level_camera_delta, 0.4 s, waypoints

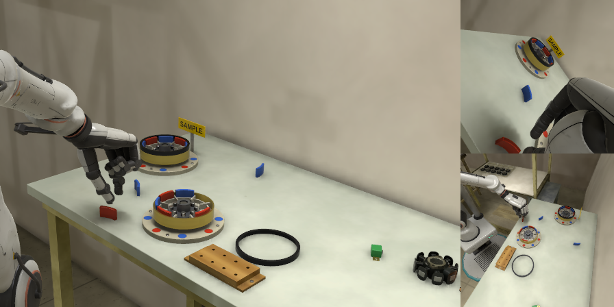R -243 622 1292, 23 97 -1, 41 -9 91, 5, tips 21 48 177, 23 85 178, 9 62 105, -14 57 94, -31 55 85. Base. Camera 1544, 1 37 93, 100 -4 0

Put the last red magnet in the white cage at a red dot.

R488527505500504500499t500502500i500500500m500500500l500500500 B500500500
